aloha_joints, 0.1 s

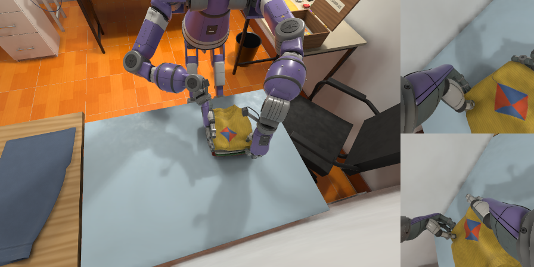R joints 72 38 -59 112 14 -51 150, 595 -17 119, 45 85 -27, 74 -52 -42, 29, tips 55 104 74, 27 143 97, 4 153 102, -17 145 97. L joints 122 7 -112 39 105 -65 26, 662 57 86, -40 -1 -92, -91 10 40, 23, tips 15 -27 124, 21 -65 125, 4 -66 125, -13 -63 122. Torso joints 391. Base. Camera 949 -199 758, -47 9 -88, 13 99 4
[2.124, 0.119, -1.962, 0.686, 1.840, -1.127, 0.460, 0.24, 0.015, -0.027, 0.124, 0.021, -0.065, 0.125, 0.004, -0.066, 0.125, -0.013, -0.063, 0.122, 1.251, 0.667, -1.037, 1.949, 0.241, -0.892, 2.611, 0.31, 0.055, 0.104, 0.074, 0.027, 0.143, 0.097, 0.004, 0.153, 0.102, -0.017, 0.145, 0.097, 0.391, 0.000, 0.000, 0.000]

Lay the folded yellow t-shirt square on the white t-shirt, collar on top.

[2.118, 0.107, -1.955, 0.654, 1.848, -1.148, 0.439, 0.15, 0.015, -0.031, 0.124, 0.021, -0.060, 0.125, 0.004, -0.060, 0.125, -0.013, -0.057, 0.122, 1.251, 0.667, -1.037, 1.949, 0.241, -0.891, 2.611, 0.30, 0.055, 0.104, 0.074, 0.027, 0.143, 0.097, 0.004, 0.153, 0.102, -0.018, 0.145, 0.097, 0.391, 0.000, 0.000, 0.000]
